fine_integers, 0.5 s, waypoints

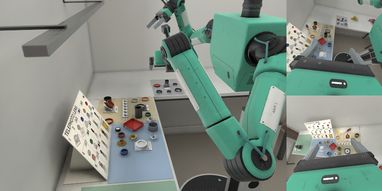R 412 -376 566, 74 23 -64, 20 -97 -12, 110. L 426 128 494, -5 -82 -57, -100 5 1, 110. Base. Camera 597 943 776, -9 -89 -44, -99 10 -1
41175,-37647,56639,-26689,-1948,-12269,11000,42566,12849,49410,15909,-16642,8295,11000,0,0,0

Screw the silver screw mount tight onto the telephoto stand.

41945,-38587,56156,-26683,-1906,-12165,11000,43290,11948,49268,15956,-16643,8186,11000,8586,-7803,-39
